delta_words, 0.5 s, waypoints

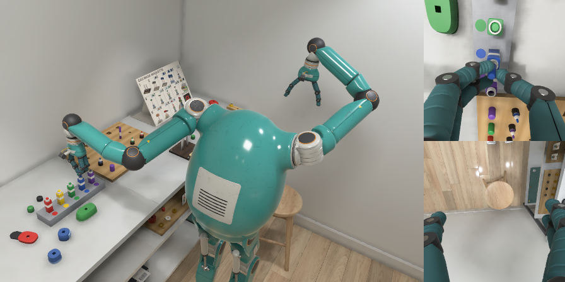R 471 663 1430, 0 100 0, -85 0 52, 126, tips 0 -75 146, 12 74 147, -12 74 147. L -475 982 1192, 2 100 -3, -87 3 50, 2, tips 0 10 145, 12 -9 147, -12 -9 147. Base. Camera 1896, 5 55 84, 100 -9 0

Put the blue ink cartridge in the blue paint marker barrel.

R right 0 L down 18 away 1 tipaway 0 close 2t500499499i500501499m500501500 B500500500
